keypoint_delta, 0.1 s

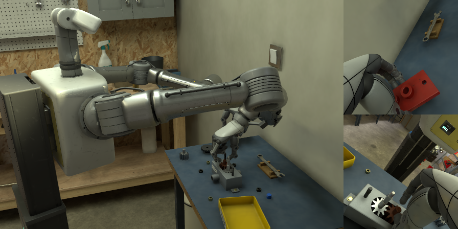R 170 619 1079, -5 100 -2, -96 -5 -26, 11, tips 17 32 122, 18 70 124, 7 47 80, -11 43 71. L 254 634 1360, 0 100 0, -91 0 40, 51, tips 13 -16 134, 26 -83 135, 7 -83 135, -11 -46 60. Base. Camera 692, -1 37 93, 100 4 0

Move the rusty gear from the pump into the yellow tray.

R500508499496501502505501504t500502500i500499500m500500500r500500499 L500499500514501494486501506t502481497i499509499m500509498r500501500 B500500500
